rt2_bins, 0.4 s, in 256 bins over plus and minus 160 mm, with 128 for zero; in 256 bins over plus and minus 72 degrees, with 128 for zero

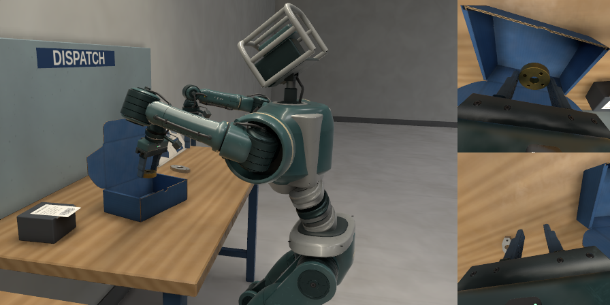R 502 -262 169, 1 0 -100, 0 100 0, 40. L 510 36 127, 27 -2 -96, 10 99 1, 58. Base. Camera -275 1167 515, 38 -90 -23, -92 -40 2

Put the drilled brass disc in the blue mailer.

0 128 128 128 128 128 128 162 129 122 128 128 128 128 145 128 128 128
